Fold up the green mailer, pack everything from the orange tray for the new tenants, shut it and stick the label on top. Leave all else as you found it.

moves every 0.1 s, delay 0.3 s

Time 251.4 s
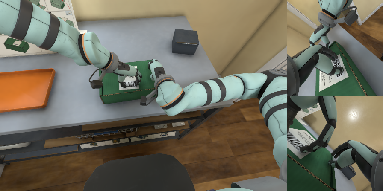C560 R510601336489582556485443581020t513523605i518555605m504556605e592574302 L489603321500600501404501473033t513482605i518438605m503436606e425506287 E492550

R526478512t500510498e528470490 L456485500501493496500
R531481516e533466485 L452487501501493497500
R532483515 L451487501501493497500
R521489509 L452487501501493497500
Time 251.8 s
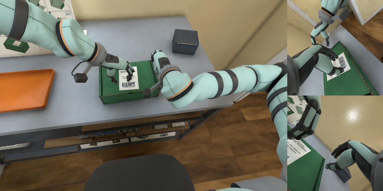C560 R513590338489582556485443580027t513516605i518555605m504556605e596567302 L479593321503600502405503468033t513483605i518438605m504437606e416500279 E492550

R507495502t500501500 L452487500501493497500
L451487500501493497500e467509470
L453488501501493497500e467514470
L469492501501495498500
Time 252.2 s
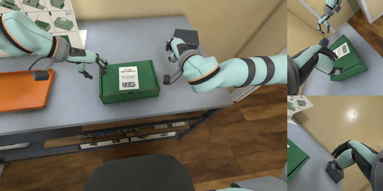C560 R525584344489582556485443580021t513522604i518555605m504556605e608554295 L458588321508600505410509458033t513483605i517438605m504438605e398500267 E492550

L489497500
R502500500
hold
hold
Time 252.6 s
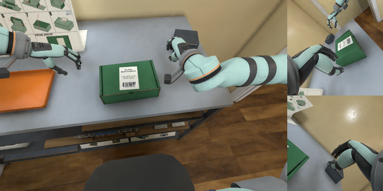C560 R526584344490582557485443580020t513523604i518555605m504556605e609554296 L441583322513599507415515450033t513483605i517438605m504438605e386504254 E492550

hold
R499498497
R500498496
hold
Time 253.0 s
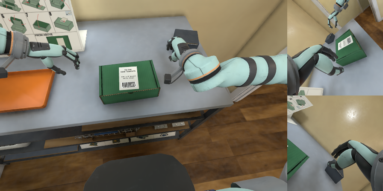C560 R526584344490582556485443580020t513523604i518555605m504556605e608554295 L440583322512599507415514450033t513483605i517438605m504438605e385504254 E492550

hold
hold
R504495498494501498500t500494500i500506500m499506500 L497496496t500505500i500495500m500495500
R508492498489502496500t500489500i500512500m499512500 L493493494t500511500i500489500m500490500
